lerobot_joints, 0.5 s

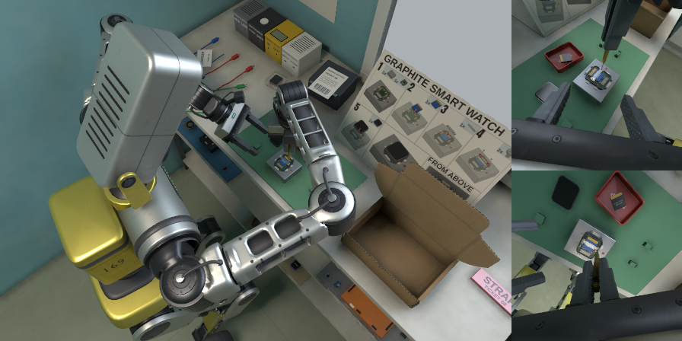R joints 98 10 -93 85 -82 89 -159, 437 20 126, 0 0 -100, 81 -59 0, 8. L joints 96 67 -113 138 -134 30 -140, 386 96 104, 47 -63 -61, -80 -60 0, 70. Torso joints 304. Base. Camera 90 -458 1017, 22 45 -86, 85 -52 -5
{"right_j1.pos": 97.6, "right_j2.pos": 9.8, "right_j3.pos": -92.8, "right_j4.pos": 85.0, "right_j5.pos": -82.2, "right_j6.pos": 89.2, "right_j7.pos": -158.9, "right_grip.pos": 8, "left_j1.pos": 95.8, "left_j2.pos": 66.7, "left_j3.pos": -113.2, "left_j4.pos": 138.1, "left_j5.pos": -133.6, "left_j6.pos": 29.5, "left_j7.pos": -140.0, "left_grip.pos": 64, "t1.pos": 304.0, "forward.pos": 0.0, "left.pos": 0.0, "turn_left.pos": 0.0}

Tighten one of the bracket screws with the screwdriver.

{"right_j1.pos": 99.9, "right_j2.pos": 10.2, "right_j3.pos": -96.0, "right_j4.pos": 85.4, "right_j5.pos": -79.9, "right_j6.pos": 86.5, "right_j7.pos": -99.1, "right_grip.pos": 0, "left_j1.pos": 95.9, "left_j2.pos": 66.7, "left_j3.pos": -113.2, "left_j4.pos": 138.1, "left_j5.pos": -133.3, "left_j6.pos": 29.6, "left_j7.pos": -140.1, "left_grip.pos": 64, "t1.pos": 303.3, "forward.pos": 0.0, "left.pos": -0.1, "turn_left.pos": 0.0}
